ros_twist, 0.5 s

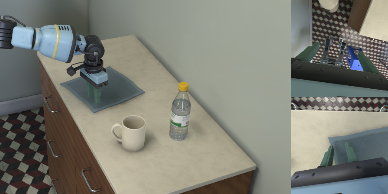R 467 -636 47, 1 0 -100, -25 97 0, 33. L 366 -1 277, 0 0 -100, 0 -100 0, 110. Camera -37 -2034 1068, 38 73 -56, 90 -43 5

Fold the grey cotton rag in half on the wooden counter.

right_twist: {linear: {x: -0.009, y: -0.021, z: -0.054}, angular: {x: 0.00, y: 0.00, z: -0.02}}
right_gripper: {position: 0.033}
left_twist: {linear: {x: 0.000, y: 0.000, z: 0.000}, angular: {x: 0.00, y: 0.00, z: 0.00}}
left_gripper: {position: 0.110}
